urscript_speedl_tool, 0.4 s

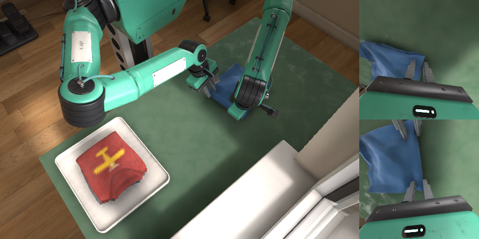R 89 827 591, 33 94 -3, -66 21 -73, 21. L 183 828 502, 2 96 26, -66 21 -72, 21. Base. Camera 846, -3 87 50, 100 3 0

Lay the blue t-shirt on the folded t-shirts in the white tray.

speedl(in_tool([-0.002, -0.009, 0.004, 0.00, -0.02, 0.00]), a=5) # right
rq_move(228) # right
speedl(in_tool([0.000, -0.010, 0.001, 0.01, 0.00, 0.00]), a=5) # left
rq_move(228) # left
set_base([0.000, 0.000, 0.000])
